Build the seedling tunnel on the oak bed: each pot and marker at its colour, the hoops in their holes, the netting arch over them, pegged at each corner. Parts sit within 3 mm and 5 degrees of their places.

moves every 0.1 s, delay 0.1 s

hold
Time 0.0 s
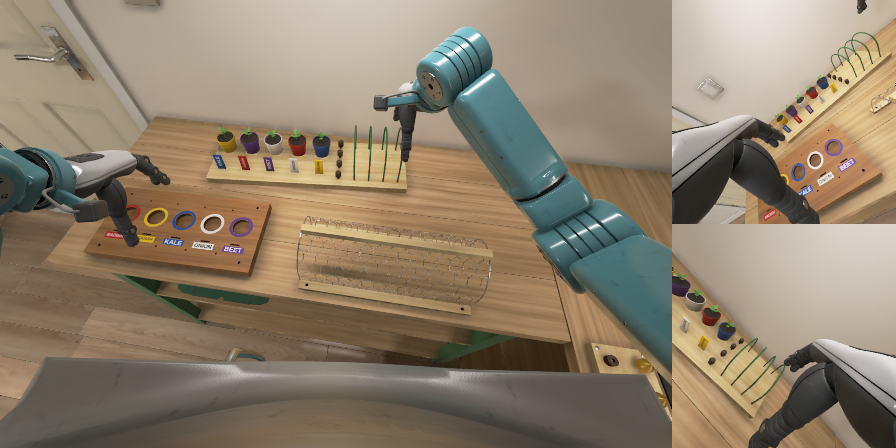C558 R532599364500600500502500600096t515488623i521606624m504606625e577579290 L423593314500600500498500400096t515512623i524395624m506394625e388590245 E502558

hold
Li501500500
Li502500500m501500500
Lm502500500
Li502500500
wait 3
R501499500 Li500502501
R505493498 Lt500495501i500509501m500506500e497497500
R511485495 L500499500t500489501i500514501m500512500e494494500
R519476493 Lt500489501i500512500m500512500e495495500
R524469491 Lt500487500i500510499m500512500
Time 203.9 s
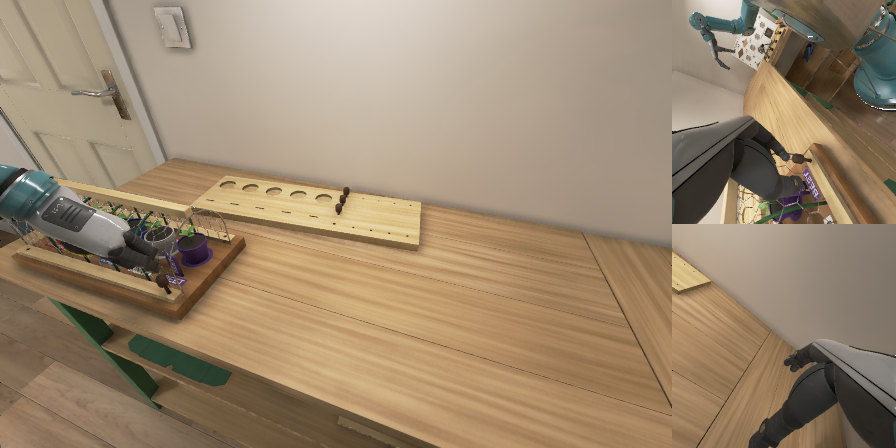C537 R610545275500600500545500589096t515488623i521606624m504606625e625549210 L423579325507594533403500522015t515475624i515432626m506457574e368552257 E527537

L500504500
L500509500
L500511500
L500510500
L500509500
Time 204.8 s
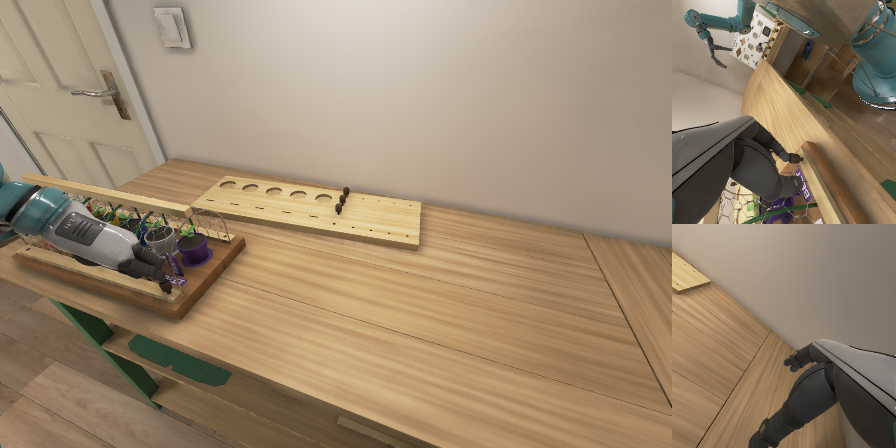C537 R610545275500600500545500589096t515488623i521606624m504606625e624549211 L424585326508594533403500523015t515475624i515433626m506457574e368552255 E527537

hold
hold
Li500499500
L500502500
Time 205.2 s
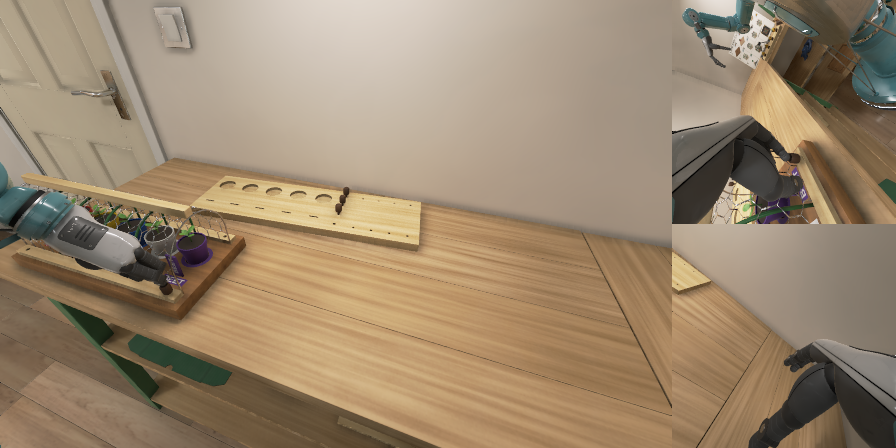C537 R610545275500600500545500589096t515488623i521606624m504606625e625549211 L423586325508594533403500523015t515475624i515433625m506457574e368552255 E527537

L500505500i500499501
L500509501
L499511501i500499501
L499513500
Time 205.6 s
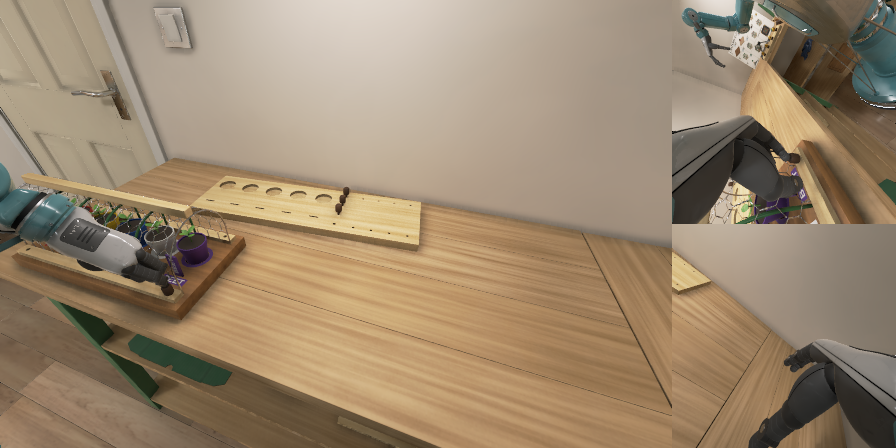C537 R610545275500600500545500589096t515488623i521606624m504606625e624549211 L424587326508594534403500523015t515475624i515433625m506457574e368552255 E527537

L498513500e500503498
L498513501i501497501e500505499
Le500502500
Li501496502
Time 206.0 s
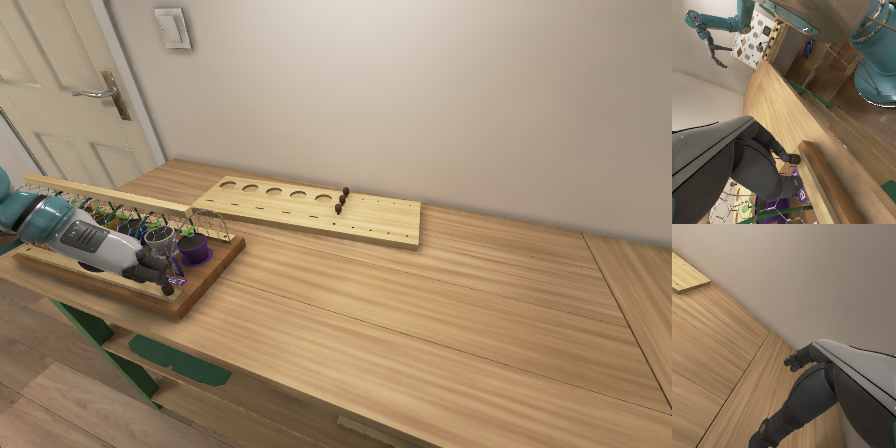C537 R610545275500600500545500589096t515488623i521606624m504606625e624549211 L424587326510593534403502522014t515475624i515434624m506457574e368553255 E527537

hold
L498511501i501495502
L498504501i501495502
L498493501i501495502
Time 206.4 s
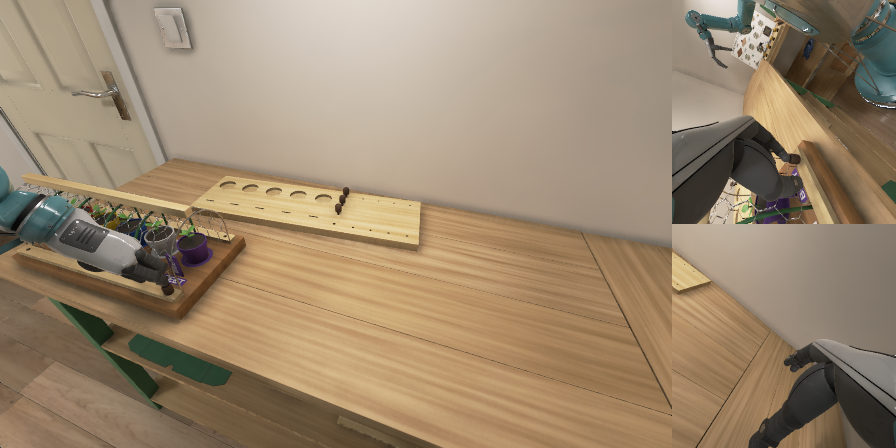C537 R610545275500600500545500589096t515488623i521606624m504606625e624549211 L424587326510594534403502522015t515475624i515433625m506457574e368553255 E527537

L499477500
L500461500i499500500
L500456500i500503499
L501456500e501496515
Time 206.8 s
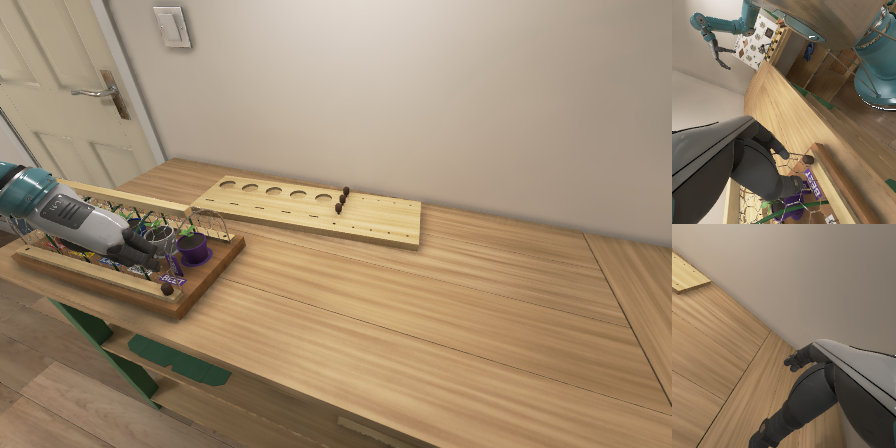C537 R610545275500600500545500589096t515488623i521606624m504606625e624549211 L423576325508594533403500523017t515475624i515429627m506457574e368551257 E527537

L500457500i500502499e502497518
L500459500
L500468500
L500479500
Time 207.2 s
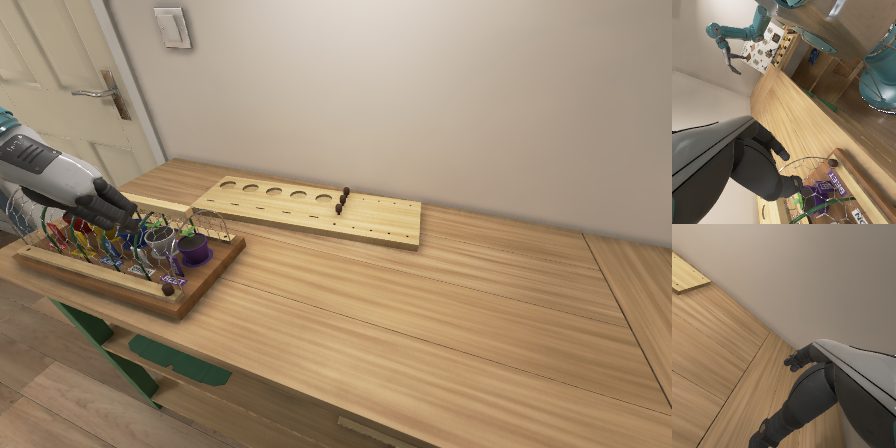C537 R610545275500600500545500589096t515488623i521606624m504606625e625549211 L423558326507594533403500523015t515475624i516432625m506457574e369549265 E527537

L500489501
hold
hold
hold
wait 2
